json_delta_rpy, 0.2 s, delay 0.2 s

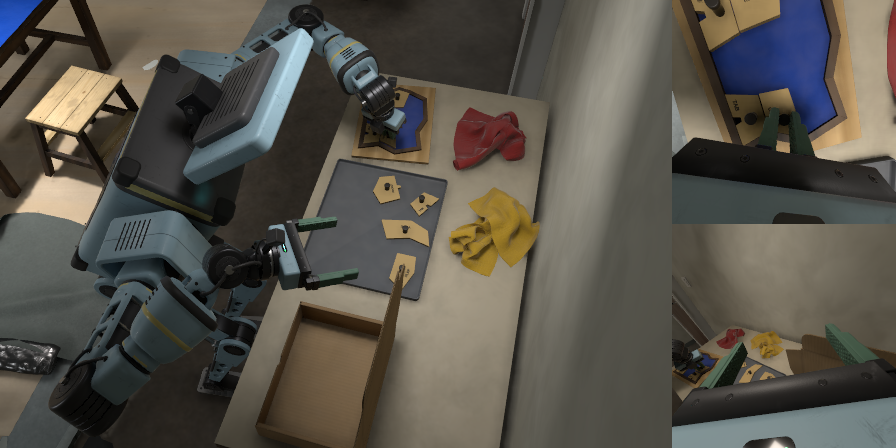R 456 -272 1210, 89 41 -21, 42 -91 4, 110. L 508 361 841, 15 27 -95, 87 -48 0, 15. Base. Camera 559 -896 2180, -10 57 -82, 99 12 -3

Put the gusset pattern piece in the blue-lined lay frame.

{"left": {"position": {"x": -0.6, "y": 0.1, "z": -0.6}, "grip": 0.13}}
